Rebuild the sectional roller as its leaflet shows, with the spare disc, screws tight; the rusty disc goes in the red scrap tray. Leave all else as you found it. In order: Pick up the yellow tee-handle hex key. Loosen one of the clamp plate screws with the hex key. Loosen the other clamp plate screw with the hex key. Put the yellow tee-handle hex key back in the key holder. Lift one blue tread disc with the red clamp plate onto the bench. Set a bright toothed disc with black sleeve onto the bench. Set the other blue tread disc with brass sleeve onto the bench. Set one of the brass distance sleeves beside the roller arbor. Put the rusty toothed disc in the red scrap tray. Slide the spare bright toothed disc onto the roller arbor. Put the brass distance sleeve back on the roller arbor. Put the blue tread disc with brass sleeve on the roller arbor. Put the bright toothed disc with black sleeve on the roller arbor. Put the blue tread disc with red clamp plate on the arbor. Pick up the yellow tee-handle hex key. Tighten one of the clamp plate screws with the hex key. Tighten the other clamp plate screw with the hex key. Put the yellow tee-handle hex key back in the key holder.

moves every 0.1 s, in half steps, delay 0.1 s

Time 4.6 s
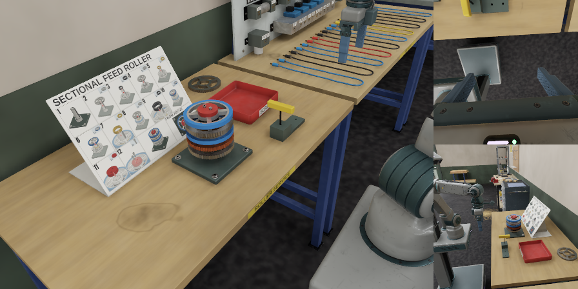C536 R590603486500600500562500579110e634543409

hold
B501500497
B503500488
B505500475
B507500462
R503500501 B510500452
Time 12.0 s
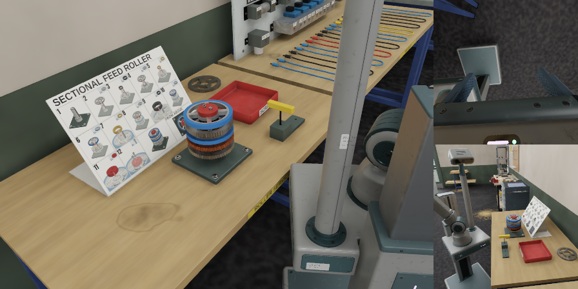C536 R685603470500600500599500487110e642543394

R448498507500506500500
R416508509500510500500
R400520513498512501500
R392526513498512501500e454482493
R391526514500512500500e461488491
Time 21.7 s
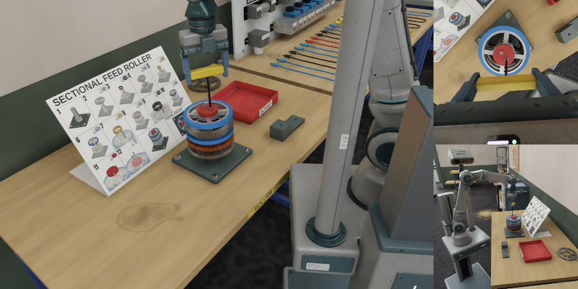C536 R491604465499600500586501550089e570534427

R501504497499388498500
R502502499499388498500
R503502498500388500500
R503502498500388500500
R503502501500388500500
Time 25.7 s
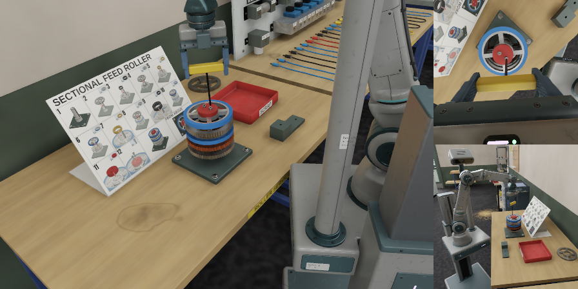C536 R490602465500600500599500486089e569534427

R503498501502610499500
R503500501502610499500
R501502502500610500500
R501502502500608500500
R503504501500594500500
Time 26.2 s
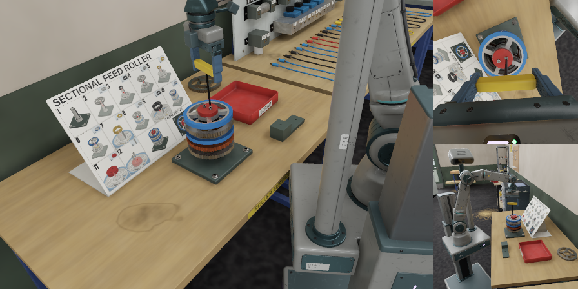C536 R491602465500600500538500408089e569534425

R502504499500576500500
R502502499500544500500
hold
hold
R500498500500500500500
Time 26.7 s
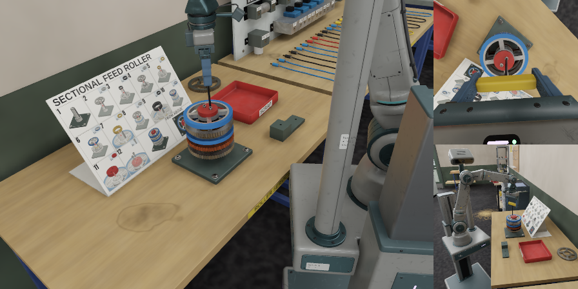C536 R491602465500600500503500400089e569534425

R500500500
R502508499
R502516499500496500500
R500510500500470500500
R500504500500442500500
R500502500500416500500e497500499
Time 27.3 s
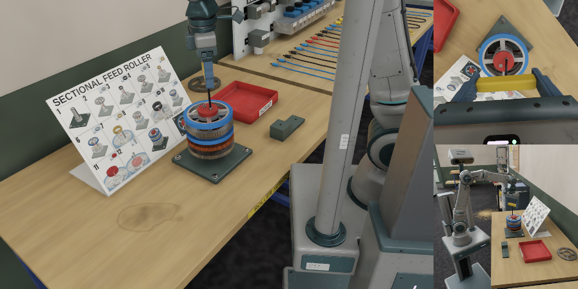C536 R491604465500600500525500403089e569534425

R500502500499398498500
R497502499499390498500
R500502500497388499500
R500502500498388501500
R501502497500390500500
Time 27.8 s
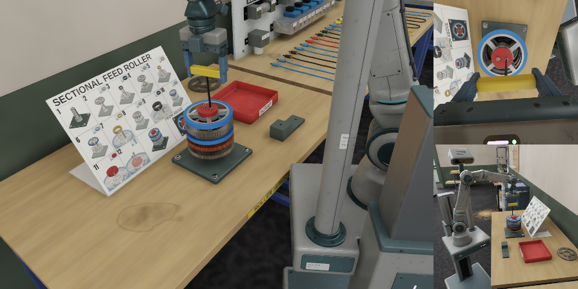C536 R491604465499600500595501470089e569534426

R501502497500390500500
R501502497499390498500
R502502499499390498500
R502502499499388498500
R502502499497388499500
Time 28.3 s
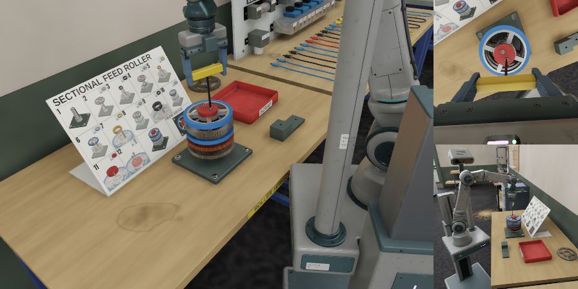C536 R490604465500600500574500567089e570534428

R503502498499390498500
R503502498500390500500
R503502498500390500500
R503502501499390498500e498500501
R503502501499390498500
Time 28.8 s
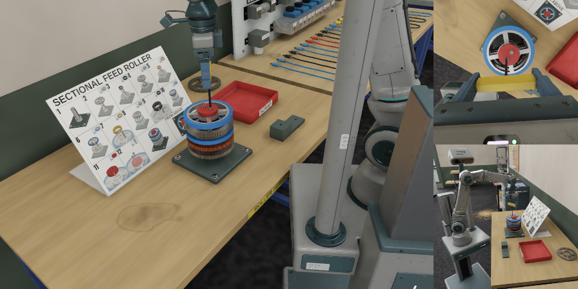C536 R491604464500600500480500598089e571534429

R504502500500390500500
R504502500500388500500
R503502501499388498500
R503502501499390498500
R504502502500390500500
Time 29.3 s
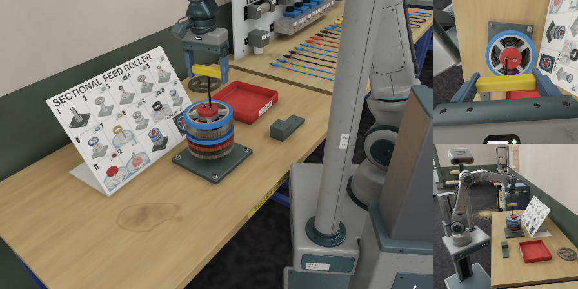C536 R491604464500600500402500522089e572534431

R504502502500390500500
R501502502499390498500
R501502502499398498500
R501502502500436500500
R503504501500476500500
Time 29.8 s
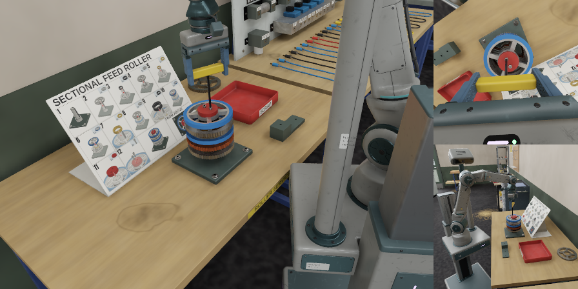C536 R491604465500600500416500446089e573534433

hold
hold
R500490500
R500480500499510498500
R502482499499548498500
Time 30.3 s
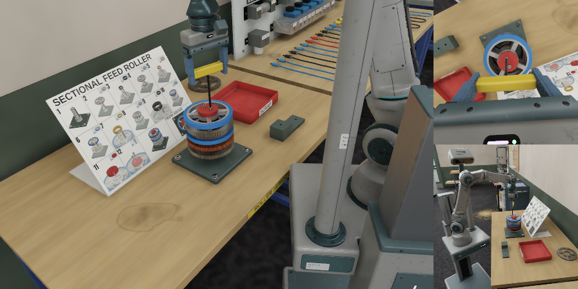C536 R491602465500600500416500446089e573534433

R502494499502588499500
R499500498502606499500
R499498498500610500500
R499498498500610500500
R499500498500610500500
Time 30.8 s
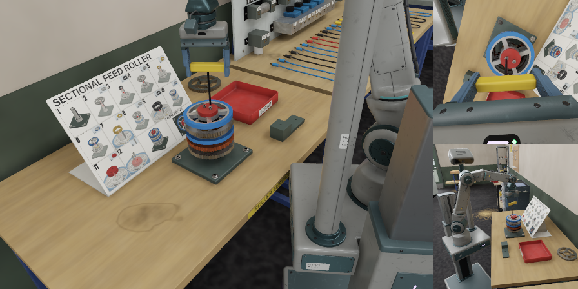C536 R491601464500600500411500546089e572534431

R499500498502610499500
R500500500502610499500e493500488
R500498500500610500500
R497498499500610500500
R498500501500610500500
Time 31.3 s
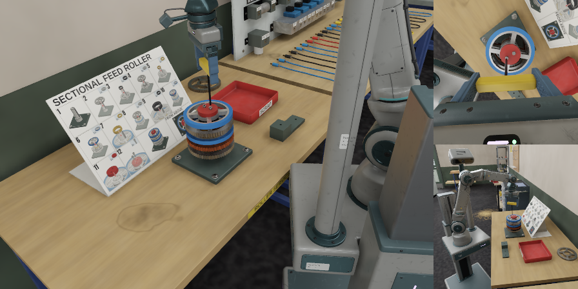C536 R491601464500600500484500599089e571534429

R498500501500610500500
R498500501500612500500
R498500501500612500500
R498500501500610500500
R501498502500610500500
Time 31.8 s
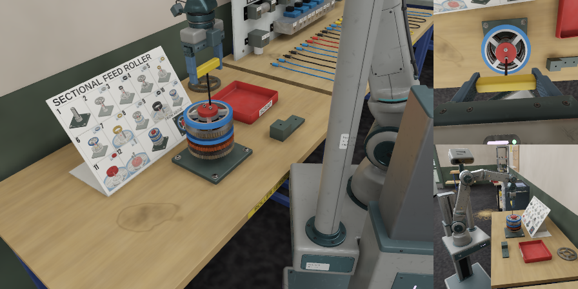C536 R490601465500600500577500563089e570534428

R501500502500610500500
R501500502500610500500
R501500502500610500500
R501498502500610500500
R501498502500612500500
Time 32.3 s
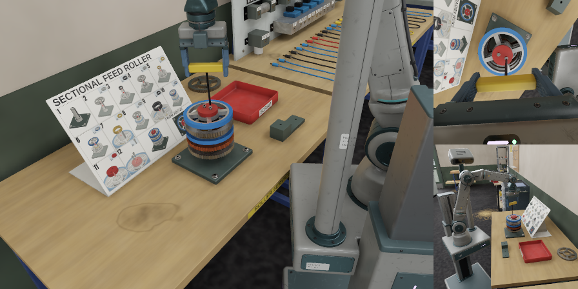C536 R491601465500600500594500465089e569534427

R503500501500612500500
R503502501500610500500
R503502501502606499500e493502488
R503504501501594497500
R501504497500576500500
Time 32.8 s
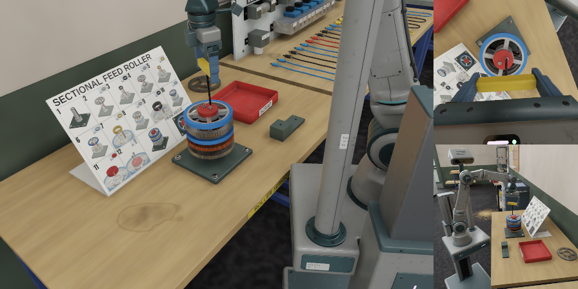C536 R491602465500600500522500403089e568534424

R501502502500544500500
hold
R500500500500502500500
hold
hold
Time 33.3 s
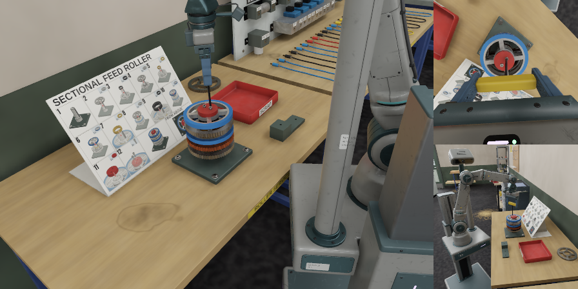C536 R491602465500600500502500400089e568534424

R499502498
R499504498
R499508498
R500512500500496500500
R500510500500470500500
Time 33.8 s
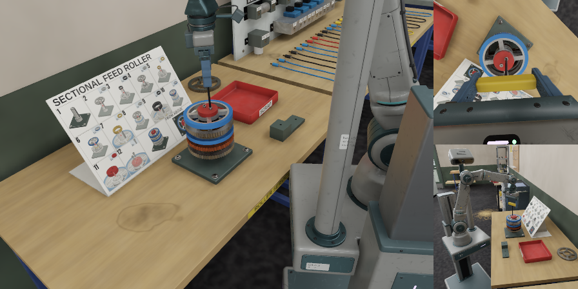C536 R491604465500600500504500400089e568534424

R500504500498440501500
R500502500498414501500
R497502499500398500500
R497502499500390500500
R499502498498388501500
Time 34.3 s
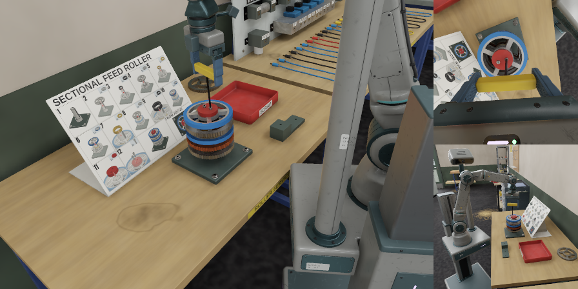C536 R491604465500600501574500433089e569534426

R499502498498388501500
R498502497500390500500
R499502498499390498500
R499502498497388499500
R501502497498388501500
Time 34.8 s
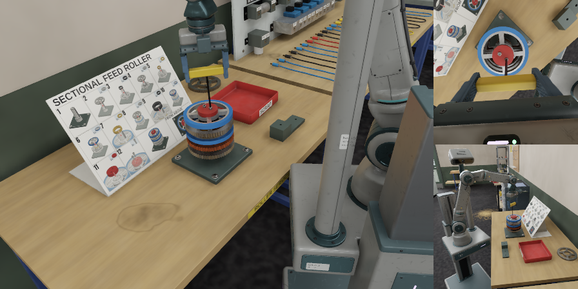C536 R490604465500600500595500531089e569534428

R501502497498390501500
R501502497498390501500
R501502497497390499500
R501502497500390500500
R501502497500388500500e502498499
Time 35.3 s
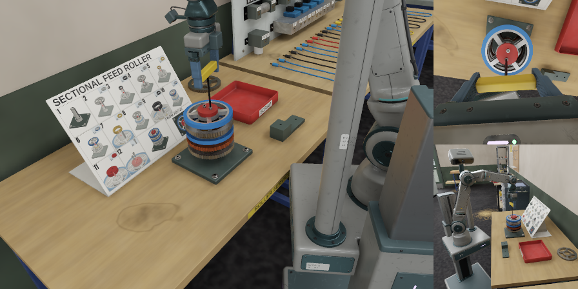C536 R491604464500600501511499599089e571534429

R502502499498388501500
R502502499498390501500
R502502499498390501500
R502502499500390500500
R502502499500390500500
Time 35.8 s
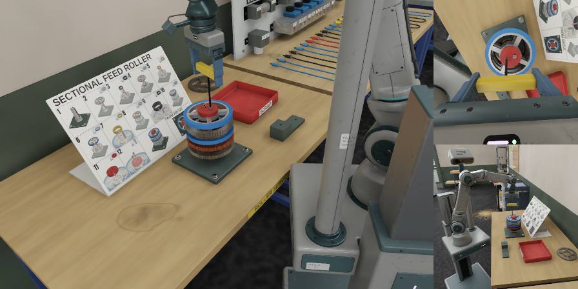C536 R491604464500600501427500568089e571534430

R503502501497390499500
R501502502497388499500
R501502502498388501500
R501502502498390501500
R501502502500398500500
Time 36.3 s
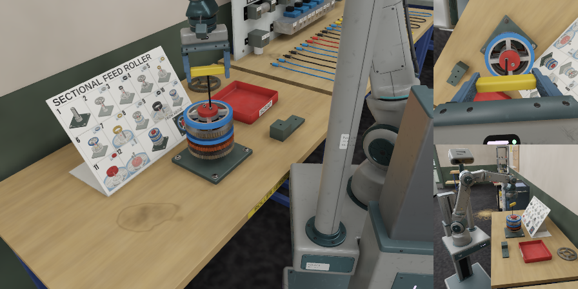C536 R491604465500600500404500471089e573534433

R500502500500436500500
R500502500500476500500
hold
hold
R500490500
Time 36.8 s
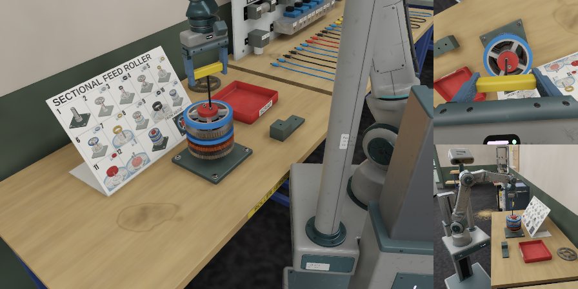C536 R491604465500600501417500444089e573534433

R500480500498510501500
R502482499498548501500
R502494499500588500500
R499500498501606497500
R499500498501610497500
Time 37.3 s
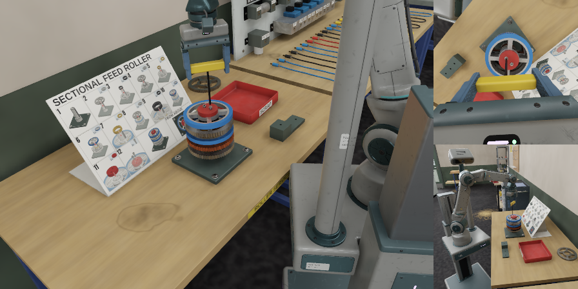C536 R491601464500600500400500496089e573534432

R499500498500610500500
R501498497500610500500e495498484
R500498500502610499500
R497500499502610499500
R498500501500610500500
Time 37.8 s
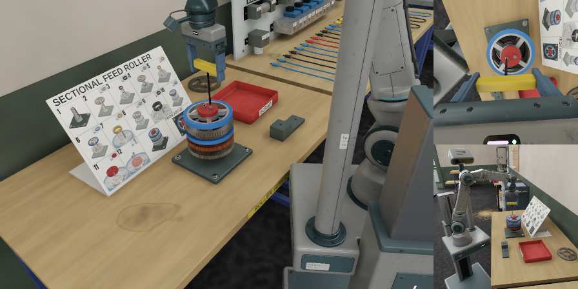C536 R491601464500600500446500584089e571534430

R499500498500610500500
R500498500500612500500
R498498501500612500500
R499500503500610500500
R498500501500610500500
